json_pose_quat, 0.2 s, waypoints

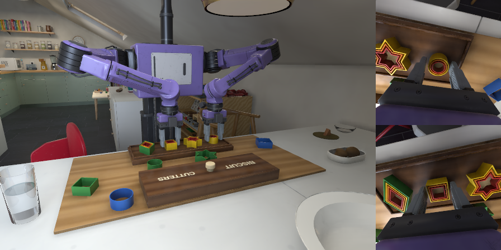R 345 -83 53, 0 0 -100, 1 100 0, 54. L 349 115 53, 0 0 -100, 1 100 0, 54. Base. Camera 1150 -332 366, -89 36 -27, 37 93 1
{"right": {"position": [0.345, -0.083, 0.053], "rotation": [0.000, -0.006, -1.000, 0.000], "gripper": 0.054}, "left": {"position": [0.349, 0.115, 0.053], "rotation": [0.001, 0.006, 1.000, 0.000], "gripper": 0.054}, "base": [0.000, 0.000, 0.000]}

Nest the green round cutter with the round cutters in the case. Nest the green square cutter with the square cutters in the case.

{"right": {"position": [0.350, -0.092, 0.085], "rotation": [0.000, -0.015, -1.000, 0.001]}, "left": {"position": [0.352, 0.108, 0.081], "rotation": [0.001, 0.010, 1.000, 0.000], "gripper": 0.059}}
